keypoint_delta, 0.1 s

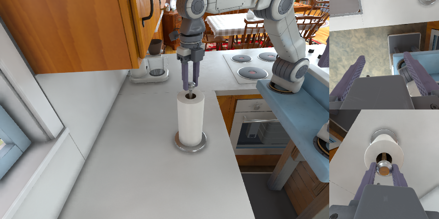R 65 315 534, 0 100 0, -86 0 -52, 31. L 251 132 227, 0 100 0, 5 0 100, 80. Camera 599, -5 61 79, 100 8 0

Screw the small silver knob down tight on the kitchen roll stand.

R501502500476500475523500527 L500500500
